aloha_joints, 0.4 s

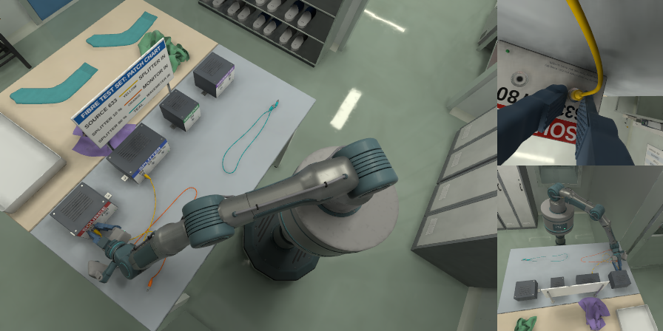R joints -49 89 54 70 -44 -39, 691 507 51, 90 3 -44, -4 100 -1, 17. Torso joints 397. Base. Camera 202 390 1082, 13 -37 -92, -86 -50 8
[-0.852, 1.555, 0.949, 1.229, -0.774, -0.680, 0.19, 0.397, 0.000, 0.000, 0.000]

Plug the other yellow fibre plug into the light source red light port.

[-0.858, 1.449, 1.125, 1.111, -0.774, -0.565, 0.19, 0.397, 0.000, 0.000, 0.000]
